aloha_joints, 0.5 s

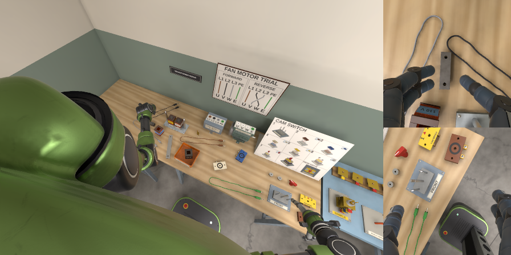R joints 52 -21 123 45 -86 91, 339 -400 197, 22 -14 -97, -80 -59 -10, 126, tips 0 -75 146, 12 74 147, -12 74 147. L joints 44 17 65 18 -41 121, 497 640 96, -2 37 -93, 100 4 0, 37, tips 0 27 146, 12 -26 147, -12 -26 147. Torso joints 841. Camera 93 36 983, 46 26 -85, 50 -87 0
[0.761, 0.301, 1.142, 0.322, -0.715, 2.118, 0.29, 0.000, 0.027, 0.146, 0.012, -0.026, 0.147, -0.012, -0.026, 0.147, 0.903, -0.365, 2.150, 0.788, -1.509, 1.589, 1.00, 0.000, -0.075, 0.146, 0.012, 0.074, 0.147, -0.012, 0.074, 0.147, 0.841]

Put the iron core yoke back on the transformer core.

[0.779, 0.357, 0.924, 0.421, -0.566, 1.990, 0.29, 0.000, 0.027, 0.145, 0.012, -0.027, 0.147, -0.012, -0.027, 0.147, 0.903, -0.366, 2.151, 0.788, -1.509, 1.589, 1.00, 0.000, -0.075, 0.146, 0.012, 0.074, 0.147, -0.012, 0.074, 0.147, 0.841]
